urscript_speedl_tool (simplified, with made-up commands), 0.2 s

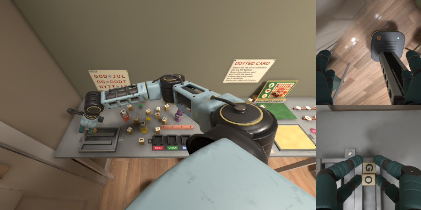R -350 541 304, -49 87 0, 0 0 100, 16, tips 19 -16 131, 19 16 131, -19 18 131, -19 -17 131. L -344 299 -101, 0 100 0, 70 0 71, 112, tips 19 66 131, 19 -66 131, -19 -66 131, -19 66 131. Base. Head -46 50. Camera 596, 0 77 64, 100 0 0

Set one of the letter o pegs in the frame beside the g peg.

right: speedl(in_tool([0.000, 0.000, 0.000, 0.00, 0.00, 0.00]), a=5)
right: rq_move(218)
right: set_thumb([0.000, 0.000, 0.000])
right: set_index([0.000, 0.000, 0.000])
right: set_middle([0.000, 0.000, 0.000])
right: set_ring([0.000, 0.005, 0.000])
left: speedl(in_tool([0.000, 0.000, 0.000, 0.00, 0.00, 0.00]), a=5)
left: rq_move(0)
left: set_thumb([0.000, 0.000, 0.000])
left: set_index([0.000, 0.000, 0.000])
left: set_middle([0.000, 0.000, 0.000])
left: set_ring([0.000, 0.000, 0.000])
set_base([0.000, 0.000, 0.00])
set_head([0.00, 0.00])
